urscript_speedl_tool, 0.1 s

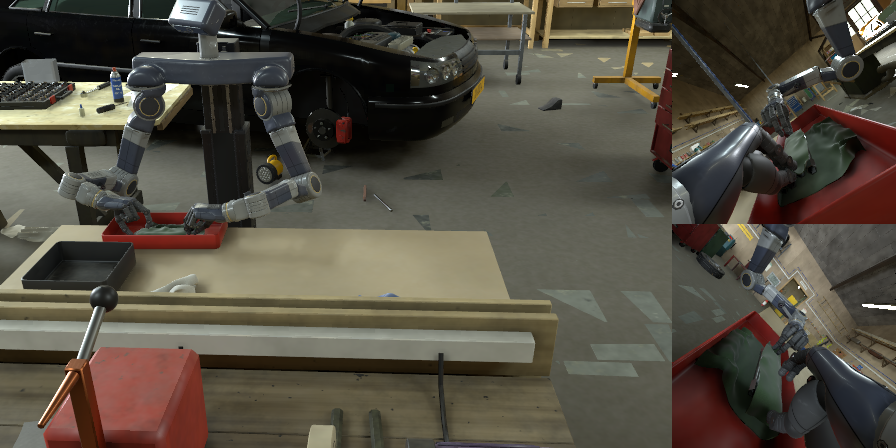R -617 872 1835, 45 87 -21, 89 -46 0, 51, tips 15 14 124, 24 80 126, 6 80 125, -10 40 66, -21 39 59. L -456 880 1831, -60 80 4, 80 60 -4, 0, tips 16 -36 126, 25 -46 124, 7 -48 126, -10 -40 60, -21 -40 54. Base. Camera 1744, 0 43 90, 100 1 0

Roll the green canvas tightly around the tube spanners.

speedl(in_tool([0.000, 0.000, 0.000, 0.00, 0.00, 0.00]), a=5) # right
rq_move(119) # right
set_thumb([0.000, 0.000, 0.000]) # right
set_index([0.000, 0.000, 0.000]) # right
set_middle([0.000, 0.000, 0.000]) # right
set_ring([0.000, 0.000, 0.000]) # right
set_little([0.000, 0.000, 0.000]) # right
speedl(in_tool([0.000, 0.000, 0.000, 0.00, 0.00, 0.00]), a=5) # left
rq_move(254) # left
set_thumb([0.000, 0.000, 0.000]) # left
set_index([0.000, 0.000, 0.000]) # left
set_middle([0.000, 0.000, 0.000]) # left
set_ring([0.001, -0.009, -0.017]) # left
set_little([-0.003, -0.008, -0.011]) # left
set_base([0.000, 0.000, 0.00])
